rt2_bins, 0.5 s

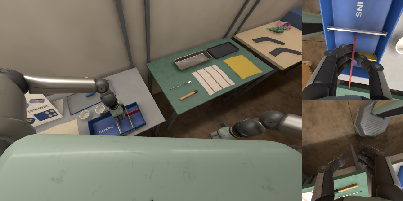R 229 -400 141, -4 14 -99, -33 93 15, 21, tips 0 -20 144, 23 19 146, 0 19 146, -23 19 147. L 359 226 117, -11 -6 -99, 88 46 -12, 0, tips 0 10 144, 23 -5 146, 0 -5 146, -23 -6 146. Base. Camera 118 1 823, 47 2 -88, 3 -100 0

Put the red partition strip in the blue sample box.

0 128 128 128 128 128 128 211 128 128 128 128 128 128 128 128 128 128 128 128 127 129 100 128 128 128 255 128 128 128 128 128 128 128 128 128 128 128 128 128 128 128
